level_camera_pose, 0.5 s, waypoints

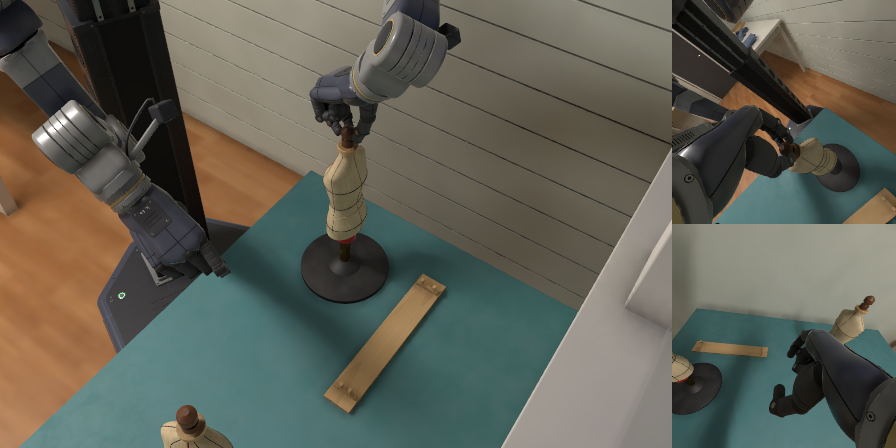R -163 717 550, 34 91 24, 58 0 -82, 30, tips 16 16 107, 16 78 108, 6 44 74, -10 40 66, -22 40 59. L 25 651 729, 0 100 0, 64 0 -77, 14, tips 16 -31 124, 24 -58 125, 6 -61 125, -10 -42 56, -22 -42 51. Base. Camera 989, 1 77 64, 100 -1 0
R459679387534591524558500418030t500500500i500500500m500500500r500500500l500500500 L506663432500600500564500423014t500500500i500500500m500500500r500500500l500500500 B500500500

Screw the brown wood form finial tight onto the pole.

Rt499500500l501500499 L506662432499600500565500424025t500506500i500494500m500495500
